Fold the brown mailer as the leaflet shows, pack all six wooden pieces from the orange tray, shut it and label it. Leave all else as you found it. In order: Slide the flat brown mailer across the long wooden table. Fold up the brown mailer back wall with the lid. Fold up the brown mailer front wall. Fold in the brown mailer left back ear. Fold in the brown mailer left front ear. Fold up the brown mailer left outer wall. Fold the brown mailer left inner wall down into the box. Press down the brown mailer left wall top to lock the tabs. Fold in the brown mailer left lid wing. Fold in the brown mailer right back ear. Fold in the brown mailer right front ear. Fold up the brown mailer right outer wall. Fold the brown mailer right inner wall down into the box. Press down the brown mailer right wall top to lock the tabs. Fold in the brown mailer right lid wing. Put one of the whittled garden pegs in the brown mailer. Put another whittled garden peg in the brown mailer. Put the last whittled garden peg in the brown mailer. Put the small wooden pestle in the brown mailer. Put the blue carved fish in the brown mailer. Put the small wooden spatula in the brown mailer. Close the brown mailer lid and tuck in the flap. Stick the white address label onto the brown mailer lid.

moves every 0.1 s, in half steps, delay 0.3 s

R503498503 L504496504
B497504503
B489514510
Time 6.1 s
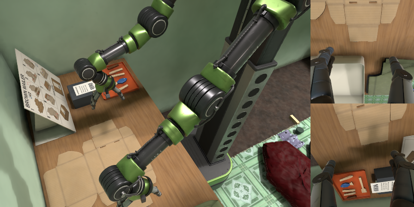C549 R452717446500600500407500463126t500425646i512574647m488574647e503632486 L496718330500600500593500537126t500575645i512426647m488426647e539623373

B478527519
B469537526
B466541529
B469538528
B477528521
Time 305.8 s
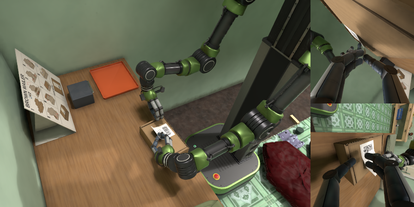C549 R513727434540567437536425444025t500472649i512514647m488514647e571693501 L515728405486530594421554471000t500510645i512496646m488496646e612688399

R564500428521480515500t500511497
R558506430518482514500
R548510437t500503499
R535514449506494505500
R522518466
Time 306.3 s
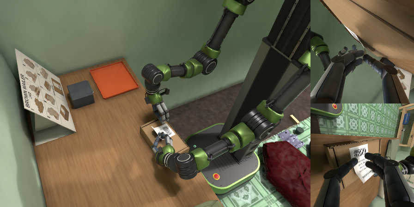C549 R521725424540575448547434441014t500483646i512514647m488514647e572692495 L516728405486530594421554471000t500510645i512496646m488496646e612689399

R513520480
R507520492
R503518498
R503514500
R501512502
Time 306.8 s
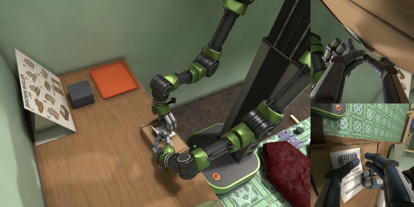C549 R527729415540579453551439440012t500485645i512514647m488514647e573692491 L516728404486530594421554471000t500510645i512496646m488496646e612689399

hold
hold
hold
hold
Rt500499501
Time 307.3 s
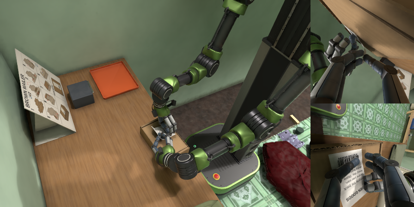C549 R527731415540579453551438440011t500486645i512514647m488514647e573692492 L516728404486530594421554471000t500510645i512496646m488496646e612689399

hold
hold
L504498502m500505498
hold
hold
Rt500499500
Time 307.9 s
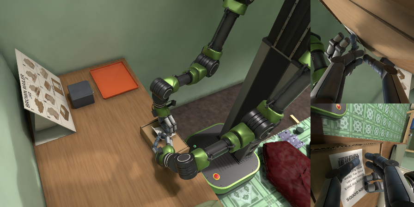C549 R527731415540579453551438440011t500486646i512514647m488514647e573692492 L516728404486530594421554471000t500510645i512496646m488496646e612689399

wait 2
R501504502
R501510502
R501512502
R503514500t500497501
L500500500502500499500
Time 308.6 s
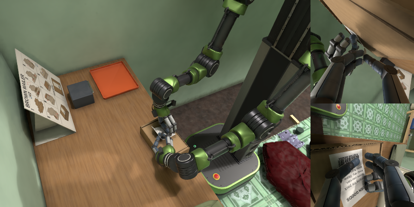C549 R527732415540579453551438440011t500486645i512514647m488514647e573692492 L516728405486530594421554471000t500510645i512496646m488496646e613689399

R504512499t500494503
R504512499t500493503
R504514499t500491504
Rt500489504 L501498502
hold
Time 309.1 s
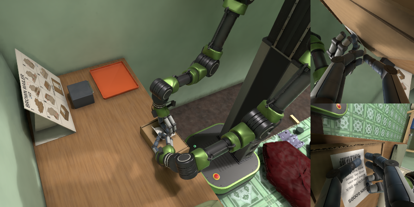C549 R527733416540579453551439440007t500490643i512514647m488514647e573692492 L516728405486530595421555471000t500510645i512496646m488496646e612688398

Rt500486505
Rt500485505
Rt500484506
Rt500483506
R504514499t500481506 L503500500496500505500
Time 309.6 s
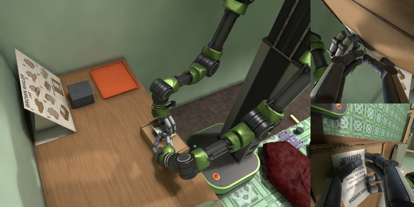C549 R527733416540579453551439440006t500491643i512514647m488514647e573692492 L516728405486530595421555471000t500510645i512496646m488496646e612688398

R504516499t500481506 L503500500491500514500
Rt500480506 L504500502485500521500
Rt500478506 L504500502483498525500
Rt500477506 L505500504483498527500
Rt500476506 L505500504483500527500
Rt500475506 L504500502485500523500
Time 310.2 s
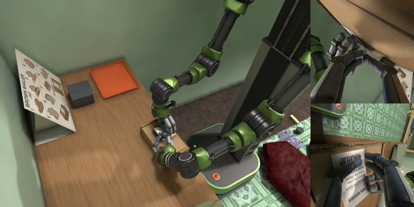C549 R527733416540579453551439440006t500491644i512514647m488514647e573692492 L516728405484533593418547469000t500510645i512496646m488496646e615690400

Rt500474506
R504518499t500473506 L502500499496500508500
Rt500472507
R504516499
Rt500471507 L500500500
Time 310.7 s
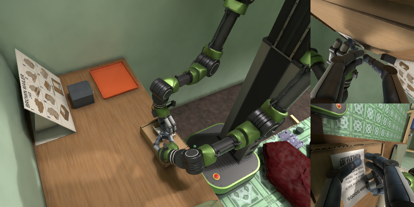C549 R527733415540579453551438440007t500490644i512514647m488514647e573692492 L517728405478539589412530465000t500510645i512496646m488496646e620692403

Rt500470506
R503518500t500470506
R503516500t500469506
L497502500
R503516500t500468505
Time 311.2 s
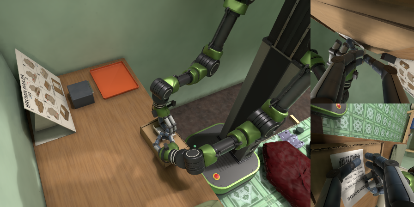C549 R527732415540579453551438440009t500488645i512514647m488514647e573692492 L517728405477539589411529465000t500510645i512496646m488496646e620692403

hold
R501516502t500468505
R501516502t500468505
hold
R501516502 Lt500497499i500503499m500503499
Rt500468505 L500498500t500499500i500501500m500501500
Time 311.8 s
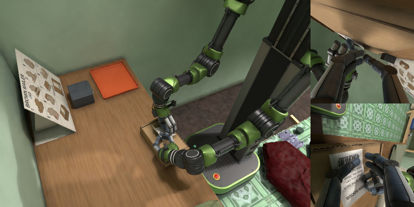C549 R527732415540579453551438440011t500486645i512514647m488514647e573692492 L517729405477539589411530465000t500510645i512496646m488496646e620692403

Lt500501500i500499500m500499500
R502516503 L498498501t500502500i500498500m500498500
Lt500504500i500496500m500496500
R501516504t500468504 L496500501t500505500i500495500m500495500
Lt500506500i500493500m500491500
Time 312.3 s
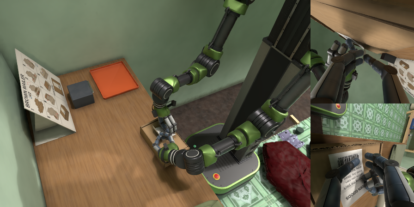C549 R527731415540579453551438440011t500485646i512514647m488514647e573692491 L517728405477539589411530465000t500511645i512495646m488496646e620692403

L497500500t500506500i500494500
Rt500469504 Lt500505501i500495501
R501516504 Lt500504501
hold
Rt500470504
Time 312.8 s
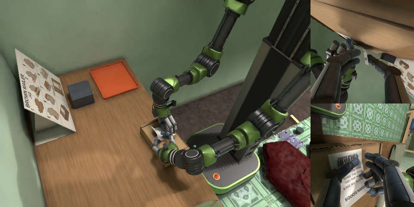C549 R527731415540579453551438441012t500484646i512514647m488514647e573692492 L516728405477539589411530465015t500519645i512487646m488487646e620692403

hold
L498500501t500506500i500493500m500493501
L497500500t500508500
Rt500471504 L494500499t500508499i500494500m500494500
L493500498500500497500t500502500
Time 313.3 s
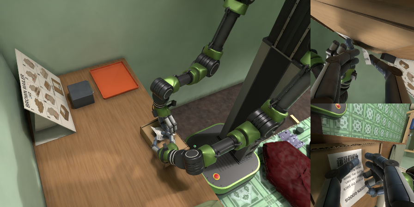C549 R527731415540579453551438441013t500484646i512514647m488514647e573692492 L516728405478539589411530465020t500522646i512485647m488485646e620692403

L494500499t500496500
L494500499t500495500
Rt500472504 L494500499500500500500t500496500
hold
hold
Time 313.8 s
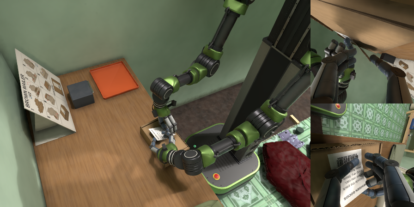C549 R527731415540579453551438441013t500484646i512514647m488514647e573692492 L515728404478539589412531465029t500525646i512479647m488479646e618692402

hold
hold
Rt500473504 L502500489
L504500475
L512500459
L523498451496500498500
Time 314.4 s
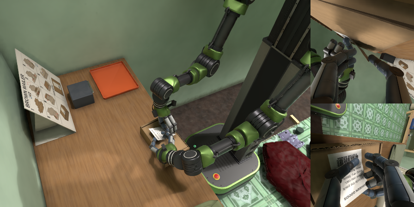C549 R527731415540579453551438441013t500484646i512514647m488514647e573692492 L515728404478539589411530465027t500523646i512479647m488479646e618691402

L538500460484500492500
Rt500474504 L547500473472500486500
L552500489461500481500
L551500495459500478500
L544508500467500482500
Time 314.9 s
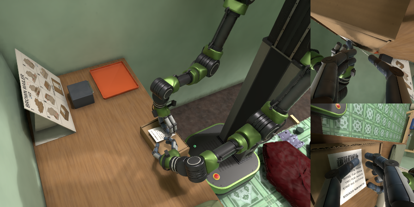C549 R527731415540579453551438440013t500484646i512514647m488514647e573692492 L520729395479545587412531463027t500523646i512479647m488479646e620692400

L536516501476500488500
L522522503
L511520502
Rt500475504 L504514502
hold
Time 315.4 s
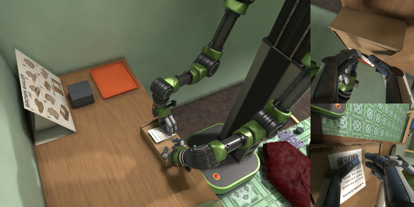C549 R527731415540579453551438441012t500484646i512514647m488514647e573692492 L529731394484565575416531456027t500523646i512479647m488479646e626695405

hold
R501514504 L504512502
R501510504 L504514502
R501508504 L504516502t500502501
R501506504 L504518502
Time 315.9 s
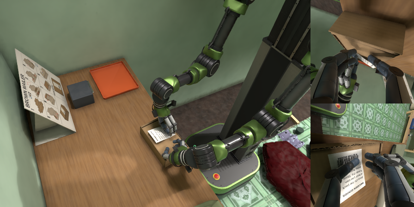C549 R527731415540579453551438441012t500485645i512514647m488514647e573692492 L529732394484565574415529456026t500522645i512479647m488479646e626695405

Rt500476504
Rt500477504 Lt500504501
Rt500479504 Lt500505502
Lt500506502
Rt500480504
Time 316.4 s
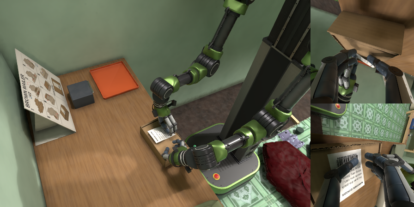C549 R527731415540579453551438441015t500482646i512514647m488514647e573692491 L528732394483565574415529455024t500520645i512479647m488479646e626695405

Rt500481504 Lt500507502
R498508504t500482504 Lt500508502
R498506504
R498504511t500483503 Lt500509503
R499504523t500484503
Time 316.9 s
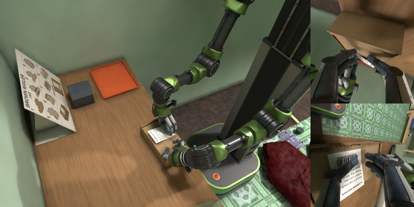C549 R527731415540579453551438441015t500482647i512514647m488514647e573692491 L528732394483565574415529456024t500520645i512479647m488479646e626695405

R497506532 Lt500509503
R494508539t500487502 Lt500510503
R487508539t500489502 Lt500511503
R484506539t500490502 Lt500511503
R478506531t500491502 Lt500512503
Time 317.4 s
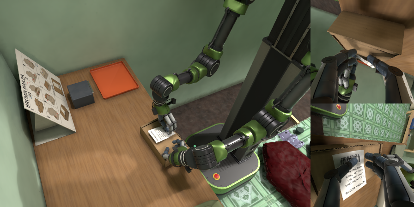C549 R527730418540579453551438440017t500480647i512514647m488514647e574692493 L528732394483565574415529456024t500520645i512479647m488479646e626695405

R473506520t500492501
R468506507t500493501
R466506495t500494501 Lt500513503
R465504486t500494501
R466504481t500495501
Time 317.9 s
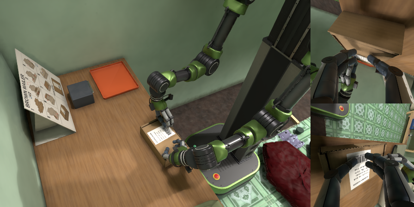C549 R522730424540579453551438440016t500481647i512514647m488514647e573692495 L529732394483565574415529455025t500521645i512479647m488479646e626695405

R474504475t500495501 Lt500514503
R487504470t500496501
R502504466t500496501
R513504463t500497502 Lt500515503
R519506466
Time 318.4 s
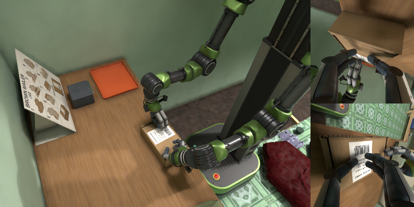C549 R517731420540579453551438440015t500482646i512514647m488514647e568690491 L529732394483565574415529455025t500521645i512479647m488479646e626695405

R522506466t500498501 Lt500516503
R524506465t500498501
R523504463 Lt500516502
R514504465t500498501
R499504466
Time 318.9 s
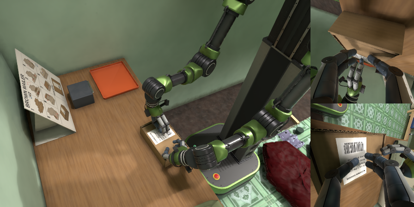C549 R519731414540579453551439440013t500484646i512514647m488514647e568689488 L529732394483565574415529456025t500521645i512479647m488479646e626695405

R485506469 Lt500516503
R474504472
R469504475t500497501 Lt500516503
R466504481t500496501 Lt500517503
R466504491
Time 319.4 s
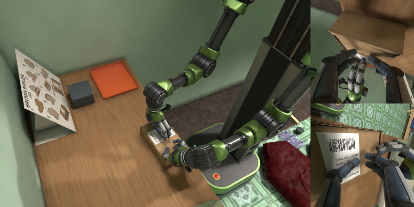C549 R519731407540579453551438440011t500486646i512514647m488514647e565686484 L529732394483565574415529456026t500522645i512479647m488479646e626695405

R469504505 Lt500517504
R473504520
R474506529t500494502
R475506533
R476506535t500493502 Lt500518503
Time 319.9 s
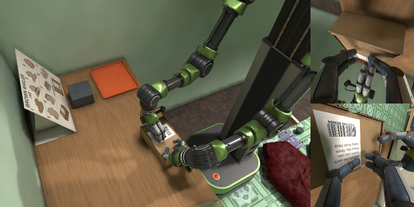C549 R513731406540579453551438440010t500487645i512514647m488514647e561684481 L529732394483565574415529456026t500522645i512479647m488479646e626695405

R477506537
R479506535t500492502
R481506529
R487506519t500491502
Rt500490503
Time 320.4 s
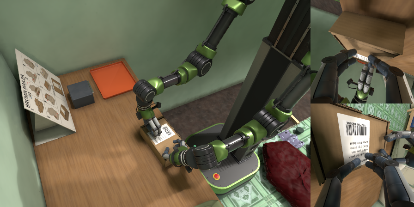C549 R509731412540579453551438440009t500488645i512514647m488514647e560684484 L529732394483565574415529456026t500522645i512479647m488479646e626695405

hold
Rt500489503
hold
R500504503t500484503i500504500m500504500 L502518503t500523503i500496500m500496500
R500498503t500473502i500512500m500512500 L502516503t500533501i500487500m500487500
R500492503t500462500i500520500m500520500 L502512503t500543498i500481500m500481500
R497484502t500453497i500523500m500523500 L501506502t500546496
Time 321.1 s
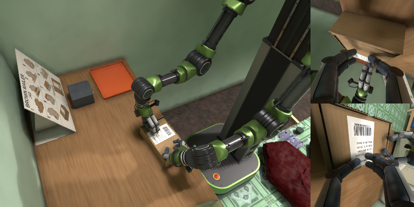C549 R507731415540579453551438440010t500487644i512514647m488514647e560684485 L529732394483565574415529456026t500522645i512479647m488479646e626695405

R495480504t500457497 L497502500t500544495
R493472510t500464497 L494496499t500537495
R488462521500500500500 L494490499
R477456547498500504500i500502500 L501474494t500520497
R469452575495500506500t500490499 L510460487t500511498
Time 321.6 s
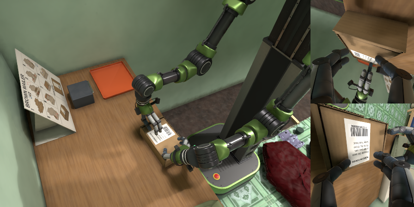C549 R508727415539579453552439440065t500456643i512538647m488538647e559684485 L530730395483565574415528456070t500547645i512460647m488460647e627695406

R464448596493500510500t500504502 L532448469t500497501
R464448606494498512500t500518504 L554444452t500479504
R462448607494498512500t500521503 L569450439t500476504
R462454600496498511500t500516502 L572454429t500480502
R471468571496500508500 L570456426
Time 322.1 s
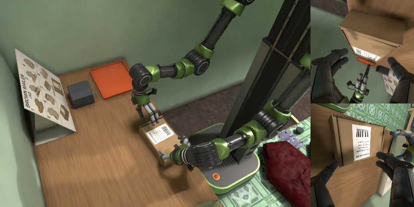C549 R502718426536579451554439441085t500438643i512541647m488540647e560687492 L531723391484565574416530455089t500566643i512460647m488459646e627695405

L567458429
L549468452
L530482473
hold
hold
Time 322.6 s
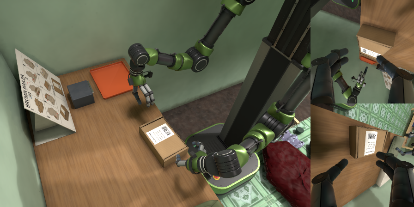C549 R496711442532580449558441443066t500457646i512541647m488540647e560688497 L545714377484565574416530455066t500543646i512459647m488459646e630695400

hold
hold
hold
hold
hold
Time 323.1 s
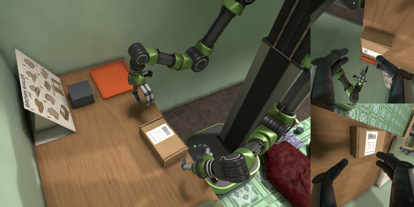C549 R496711442532580449558441443066t500457646i512541647m488540647e560688497 L547713375485565574416531456066t500543645i512459647m488459646e630695400

hold
hold
hold
hold
hold
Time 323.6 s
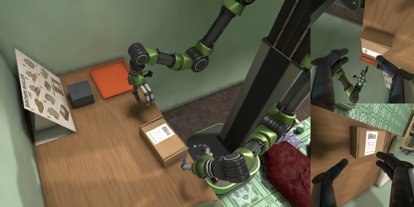C549 R496711442532580449558441443066t500457646i512541647m488540647e560688497 L547713375485565574416531456066t500543645i512459647m488459646e630695400

hold
hold
hold
hold
hold
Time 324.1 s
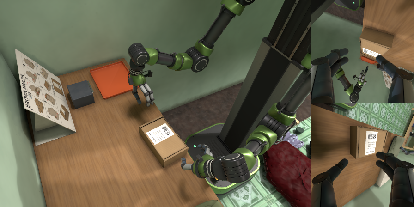C549 R496711442532580449558441443066t500457646i512541647m488540647e560688497 L547713375485565574416531456066t500543645i512459647m488459646e630695400

done
